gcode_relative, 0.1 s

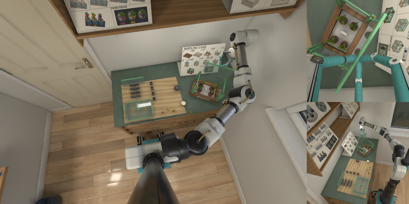R 567 -677 323, 4 3 -100, 87 -50 2, 2, tips 0 -8 196, 5 5 196, -5 5 196. Base. Camera 32 -23 1159, 35 -5 -93, -17 -99 -1

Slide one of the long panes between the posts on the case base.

G91 G1 X0.0 Y0.0 Z0.0 A0.0 B0.0 C0.0 S0.0
